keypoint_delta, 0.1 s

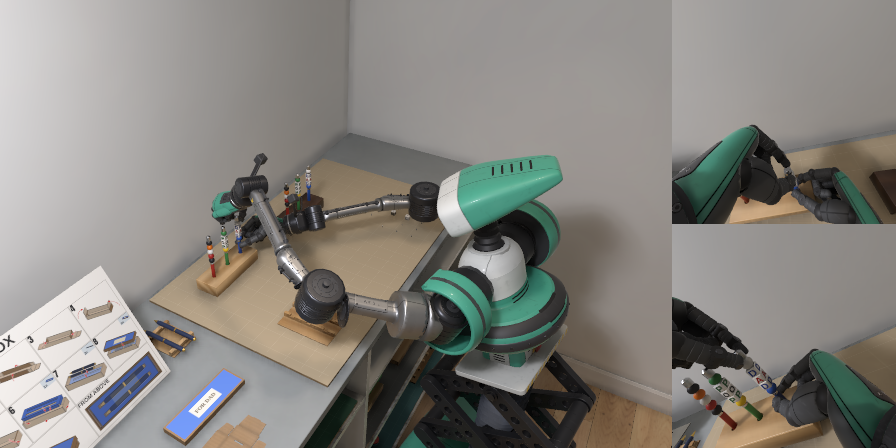R -262 1016 1317, -71 37 -60, -65 -1 76, 0, tips 16 36 124, 17 55 125, 7 45 63, -10 43 56, -22 42 51. L -267 921 1308, 13 91 38, 95 -1 -30, 4, tips 15 -33 124, 16 -59 126, 7 -44 65, -9 -41 57, -21 -40 52. Base. Camera 1092, 0 58 81, 100 -1 0

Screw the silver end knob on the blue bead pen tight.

R500499500t503517494i502485494m500500500r500500500l500500500 L523501499462501515451501492t500503500i499496499m500501502r500500500l500500501 B500500500
